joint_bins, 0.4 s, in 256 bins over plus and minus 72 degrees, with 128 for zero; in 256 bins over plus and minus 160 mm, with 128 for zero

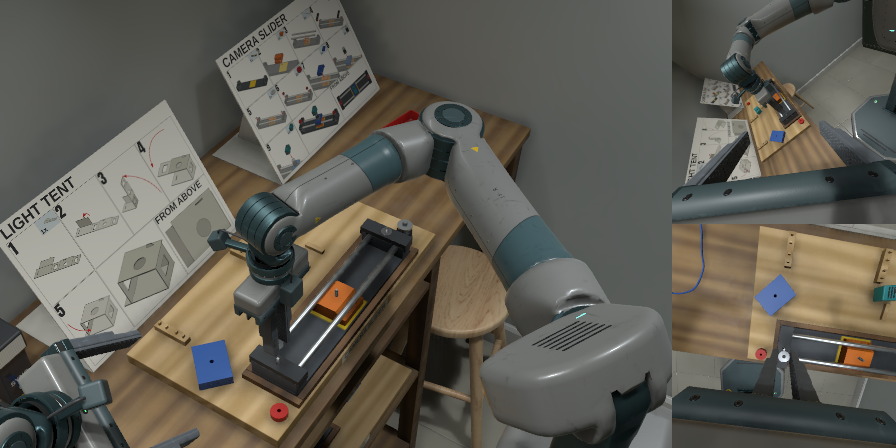R joints 93 51 -88 120 -87 93 75, 522 -251 936, 0 0 -100, -11 -99 0, 21. L joints 72 29 -36 110 -74 88 -47, 528 17 1153, -8 -78 -62, -81 41 -41, 128. Torso joints 648. Base. Camera 92 439 1983, 31 -65 -70, -90 -43 0

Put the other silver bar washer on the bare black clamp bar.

126 128 127 128 125 126 128 1 128 128 128 128 128 128 128 255 128 128 128 128
